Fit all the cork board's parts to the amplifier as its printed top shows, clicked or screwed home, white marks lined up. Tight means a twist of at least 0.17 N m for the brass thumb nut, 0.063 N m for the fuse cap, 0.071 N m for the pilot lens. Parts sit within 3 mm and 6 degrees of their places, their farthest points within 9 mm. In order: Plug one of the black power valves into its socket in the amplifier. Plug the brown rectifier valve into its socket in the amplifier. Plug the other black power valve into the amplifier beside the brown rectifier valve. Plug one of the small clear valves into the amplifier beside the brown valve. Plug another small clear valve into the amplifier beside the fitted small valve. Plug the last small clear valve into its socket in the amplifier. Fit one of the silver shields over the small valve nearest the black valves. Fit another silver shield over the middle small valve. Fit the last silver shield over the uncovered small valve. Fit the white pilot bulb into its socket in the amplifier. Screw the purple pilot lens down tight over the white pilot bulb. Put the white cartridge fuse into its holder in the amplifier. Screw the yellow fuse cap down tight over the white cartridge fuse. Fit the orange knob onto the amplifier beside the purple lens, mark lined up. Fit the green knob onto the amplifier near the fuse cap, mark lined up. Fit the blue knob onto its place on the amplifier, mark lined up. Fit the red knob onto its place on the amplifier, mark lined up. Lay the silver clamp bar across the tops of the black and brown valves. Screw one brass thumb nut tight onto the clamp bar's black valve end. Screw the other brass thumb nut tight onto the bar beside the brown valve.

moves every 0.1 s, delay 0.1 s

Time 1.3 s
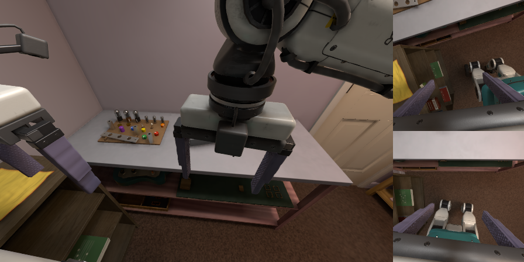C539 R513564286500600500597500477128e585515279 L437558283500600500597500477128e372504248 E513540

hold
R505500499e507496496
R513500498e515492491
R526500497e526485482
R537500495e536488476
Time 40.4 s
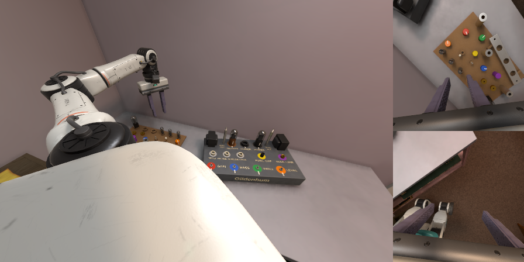C540 R589564201500600500547500412128e589523131 L447596400501600500431500428044e413539334 E562540

L456504516500457501500e498500498
L454504516500457501500
L452505517500457501500
L451506517501459500500
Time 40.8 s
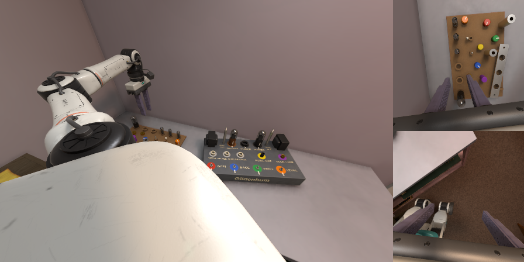C540 R589563201500600500547500412128e589523131 L426597407500600499490499400044e413538334 E562540

L453507517501462500500
L458511515500468501500
L466515513500474501500
L479515509500482501500
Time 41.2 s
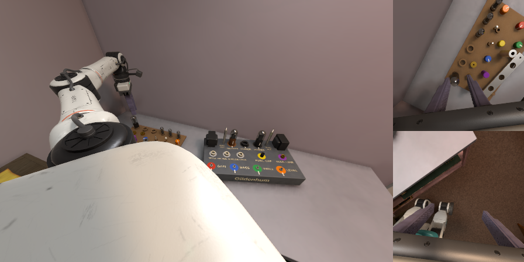C540 R589563201500600500547500412128e589523131 L407602413501600500540499408044e419538339 E562540

L490513504500490501500
L497508502501496501500
hold
hold
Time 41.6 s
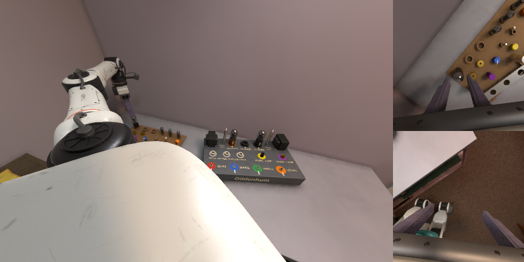C540 R589563201500600500547500412128e589523131 L405606414500600500549500413044e422538341 E562540

L500507500
L500515499
L500520500e501508499
L500520500
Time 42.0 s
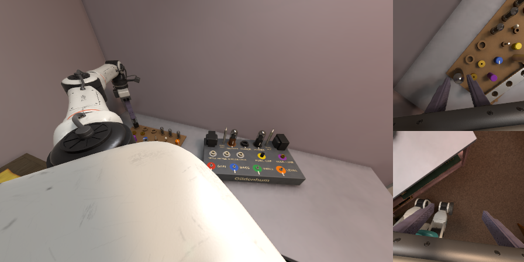C540 R589563201500600500547500412128e589523131 L405610414500600500549500413044e421539341 E562540

L501516501
L500510500
L500505500
hold
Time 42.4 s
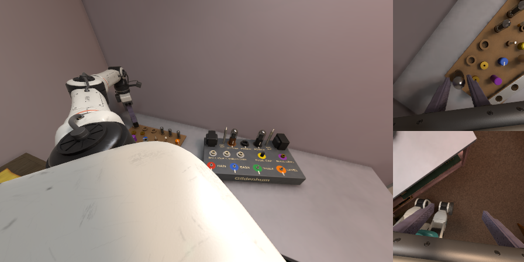C540 R589563201500600500547500412128e589523132 L405616414500600500549500413044e422541341 E562540

hold
L500500500500500500460
L500500500500500500460
L500500500500500500460
hold
L500500500500500500490
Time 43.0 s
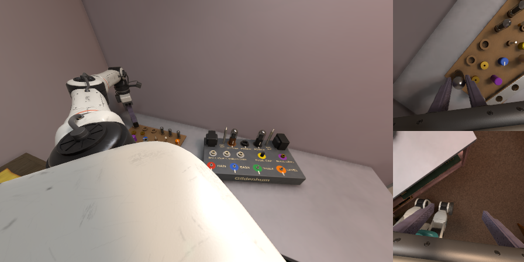C540 R589563201500600500547500412128e589523132 L405616414500600500549500413031e422541341 E562540

L500500500500500500490
L500500500500500500490
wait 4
L500494500
L501486500500502500500
L503478498500507500500
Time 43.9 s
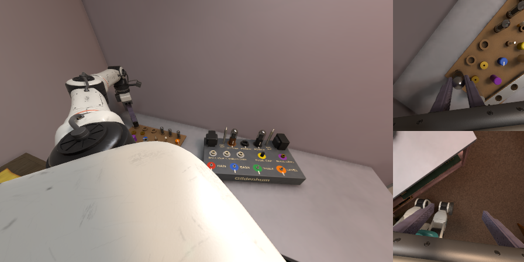C540 R589563201500600500547500412128e589523132 L405613414500600500548500412031e421540341 E562540

L508474497500513500500
L521475493500520500500
Re500499500 L535478489500525500500e483500486
L544481486500530500500
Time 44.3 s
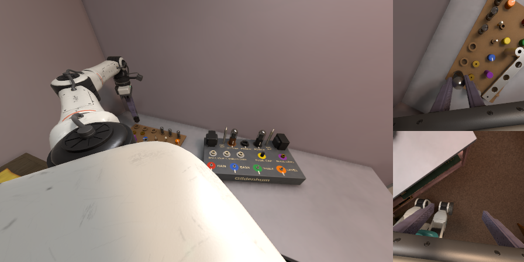C540 R589563201500600500547500412128e589523132 L414603411499600500521501402031e415539336 E562540

L549485485500533499500
L549488484499535500500
L550489484499537500500
L551489484499539499500e502501503
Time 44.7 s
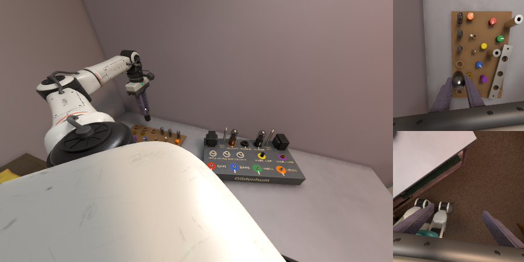C540 R589563201500600500547500412128e589523132 L435597405499600501468500405031e413538333 E562540

L550488484499541499500e505502505
L549488484499542499500e508500508
L549488484499542500500e511500510
L548488485500543500500e513500512
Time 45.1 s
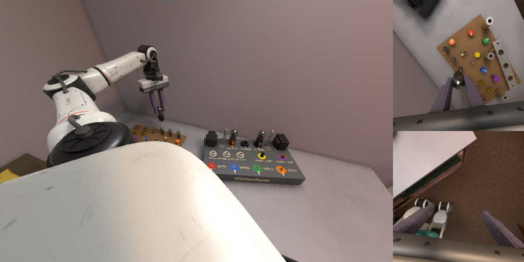C540 R589563201500600500547500412128e589523132 L455592398500600500423500437031e415538335 E562540

L547489486500543499500e515499513
L546489486500543499500e518499514
L546489485500543500500
L546489486500543500500
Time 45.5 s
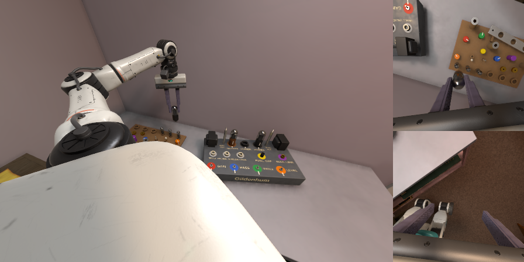C540 R589564201500600500547500412128e589523131 L475587392500600501400500498031e422538341 E562540

L545489486499543500500
L544489486499544500500
L544489486500544500500
L545489486500543499500
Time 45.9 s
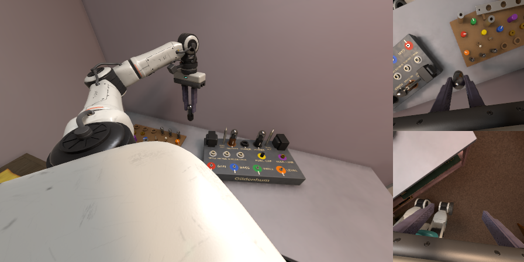C540 R589563201500600500547500412128e589523131 L498582385499600500426499567031e436537350 E562540

L545489485500543499500
L545489485500543500500e535494510
L546489486500543500500
L546488486500543499500
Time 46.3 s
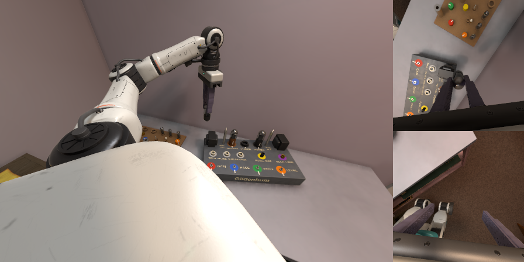C540 R589564201500600500547500412128e589523131 L518577379500600500483500599031e452535355 E562540

L547489486500543499500
L548488485500543500500
L549488484500543500500e546489500
L549489484501542499500e541483496
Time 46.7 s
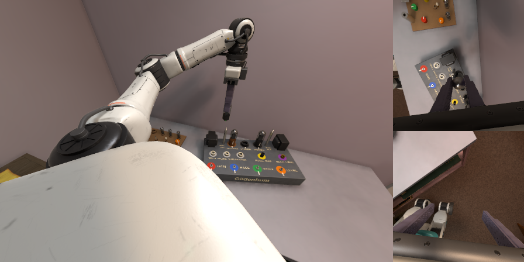C540 R589564201500600500547500412128e589523131 L539572372499600499547501588031e472532356 E562540

L548491485501540499500e540479493
L543495487500534499500e538485492
L536502489500529499500e530492492
L522514493500524499500e516501496
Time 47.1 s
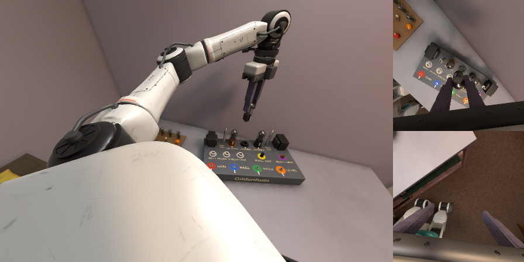C540 R589564201500600500547500412128e589523132 L557570367500600500583500556031e485526354 E562540

L510523497500521499500e505511501
L503536500500524500500e498516503
L501546500500527500500
L500546500500526500500
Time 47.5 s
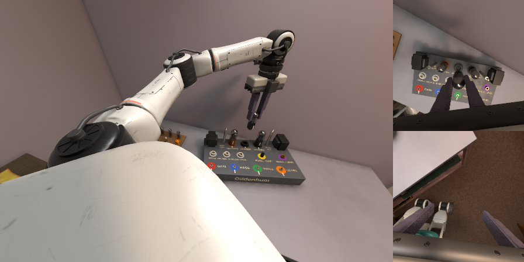C540 R589563201500600500547500412128e589523131 L561585365500600500599500517031e489531354 E562540

L500540500500522500500
L500529500500515499500
L500519500500509499500
L500509500500504500500
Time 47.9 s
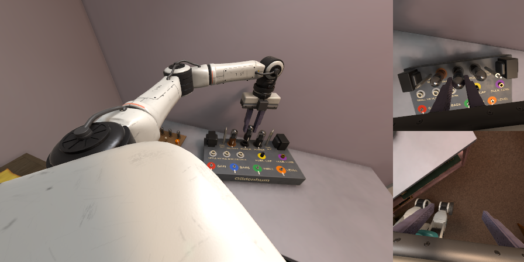C540 R589563201500600500547500412128e589523131 L561598365500600500600500493031e487536354 E562540

hold
hold
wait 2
L499501500
L499503500500501500500
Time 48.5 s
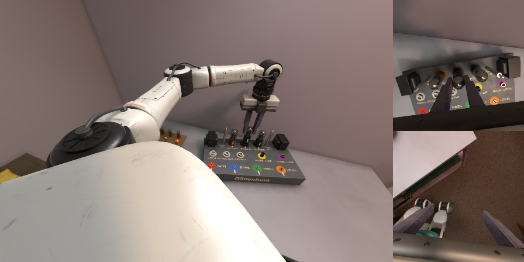C540 R589563201500600500547500412128e589523131 L561600365500600500600500491031e487537354 E562540

L499505500
L500505500
L500506500
L500506500
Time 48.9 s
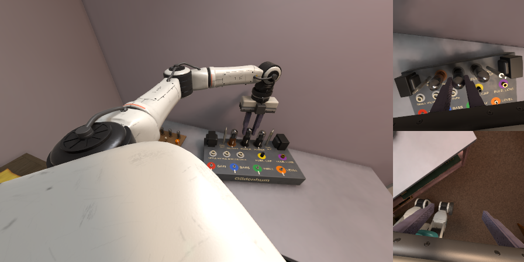C540 R589563201500600500547500412128e589523131 L561601365500600500600500490031e487537354 E562540

L500507500
L499510500
L499512499
L499514500
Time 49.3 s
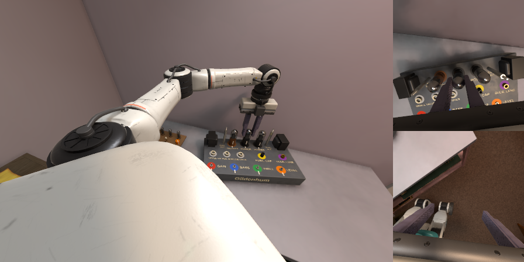C540 R589563202500600500547500412128e589523132 L561603366500600500600500490031e487538355 E562540

L499516500
L499518500
L498515499
hold
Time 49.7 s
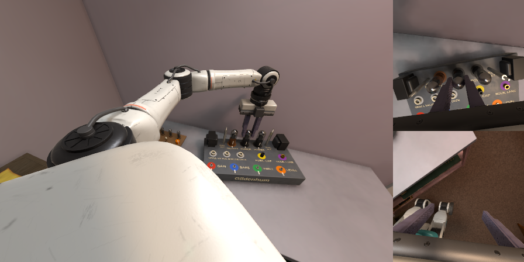C540 R589563202500600500547500412128e589523132 L561604366500600500600500490031e487539355 E562540

hold
L499511500
L499507500
L500504500
L500500500
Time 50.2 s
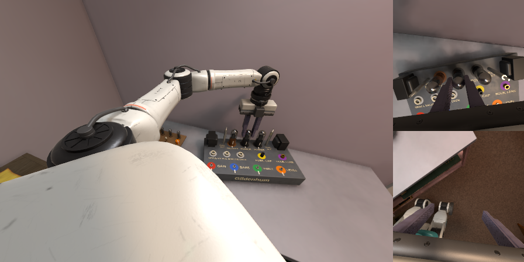C540 R589563201500600500547500412128e589523132 L561604366500600500600500490031e487539355 E562540

L500499500
L500498500
hold
hold
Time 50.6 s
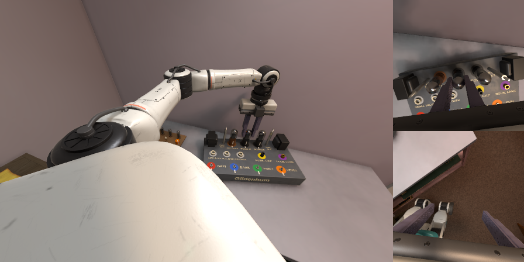C540 R589563201500600500547500412128e589523131 L561604366500600500600500490031e487538354 E562540

L500501499
L500504499500500500510
L500503499500500500508
L500501500
L500500500
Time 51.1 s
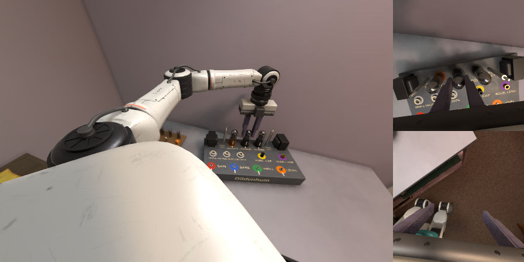C540 R589563201500600500547500412128e589523132 L561604366500600500600500490032e487539354 E562540

hold
hold
hold
hold
L500493500
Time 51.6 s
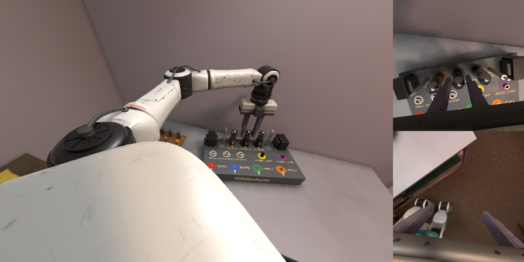C540 R589563201500600500547500412128e589523131 L561604366500600500600500490039e487539354 E562540

L500485500
L500473500500499500500
L499465500500498500494
L497465500500498500500
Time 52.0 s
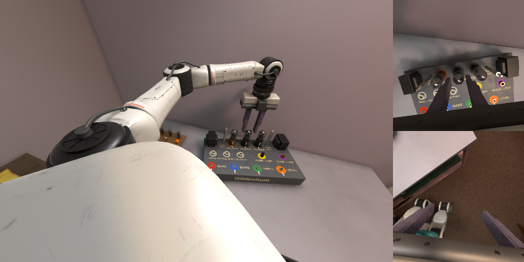C540 R589563201500600500547500412128e589523131 L561595366500600500600500491039e487536354 E562540

L493472501500497500500
L480483506500495500500
L466493510500494500500
L455502513500492500500
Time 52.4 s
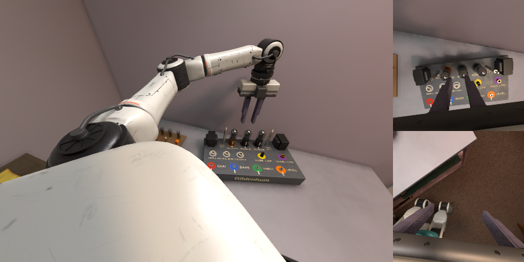C540 R589563201500600500547500412128e589523132 L552585368501600500600499499033e479532356 E562540

L450507515500491501500
L449510515499490501500e452503500
L449511514499490500500
L449511514500490500500
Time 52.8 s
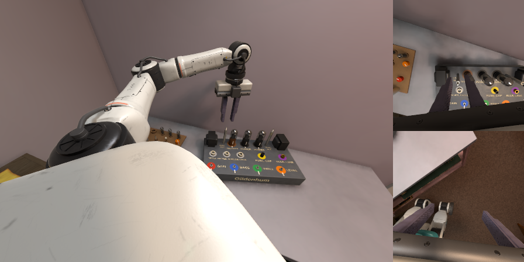C540 R589563201500600500547500412128e589523131 L533588374501600500599499512033e463534356 E562540

L449511515500489501500
L450511515499489501500
L449511515499489501500
L449511515500489500500
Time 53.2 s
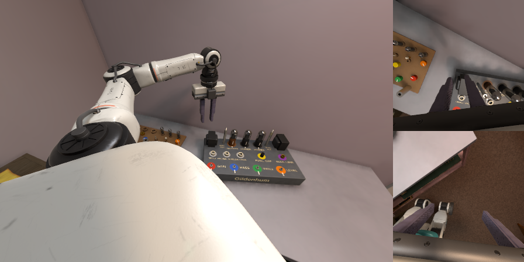C540 R589564201500600500547500412128e589523131 L507594381500600500595500530033e439537351 E562540

L449511515500490500500
L449511514500490501500
L451513514500490501500
L457517513500492500500
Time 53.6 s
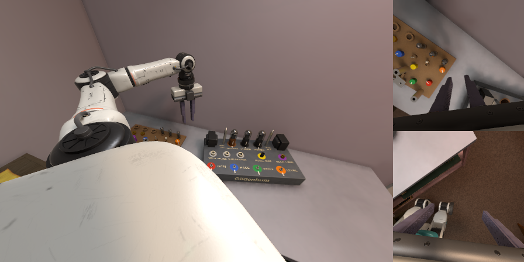C540 R589564201500600500547500412128e589523131 L485599387500600500590500544033e424538343 E562540

Re500500500 L465522510500493500500e482504487
L479526506500494501500
L492529503501496501500
L499525501501497500500
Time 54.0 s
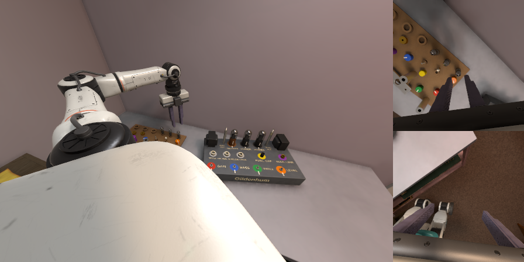C540 R589563201500600500547500412128e589523131 L475610390500600500585500552033e419539339 E562540

L500518500500498500500
L500509500
hold
hold
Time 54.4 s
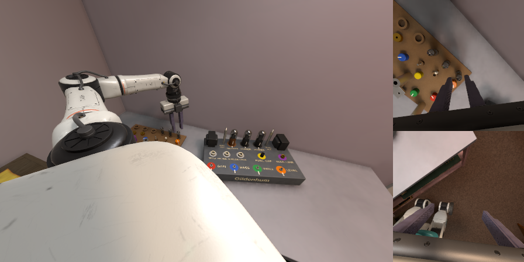C540 R589563201500600500547500412128e589523131 L474615390500600500584500554033e420539340 E562540

L501506500
L501513499
L501517499
L500518500
